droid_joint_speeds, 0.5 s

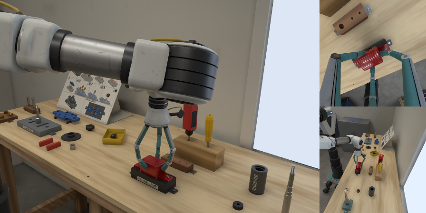R joints 81 50 -103 122 75 -75 -148, 474 -168 72, -1 3 -100, -73 -68 -1, 52, tips 0 -33 199, 27 15 199, -29 16 199. Torso joints 476. Base. Camera -68 -851 567, 60 74 -32, 78 -62 2

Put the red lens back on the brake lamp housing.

[0.03, 0.01, 0.02, 0.03, 0.03, -0.03, 0.01, 0.79, 0.000, 0.000, 0.000, 0.000, 0.000, 0.000, 0.000, 0.000, 0.000, 0.000, 0.000, 0.000, 0.000]
